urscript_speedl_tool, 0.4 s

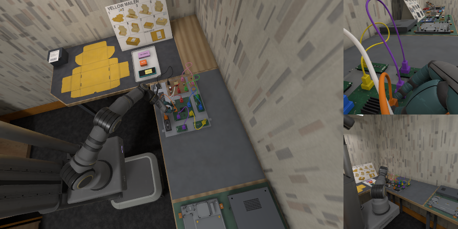R -91 850 408, 75 64 16, 21 0 -98, 4, tips 13 26 104, 13 49 105, 6 37 55. Base. Camera 903, -11 91 39, 99 12 0

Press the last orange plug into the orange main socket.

speedl(in_tool([-0.011, 0.000, 0.008, 0.00, 0.00, 0.00]), a=5)
rq_move(255)
set_thumb([0.000, 0.000, 0.000])
set_index([0.000, 0.000, 0.000])
set_middle([0.000, 0.000, 0.000])
set_base([0.000, 0.000, 0.000])
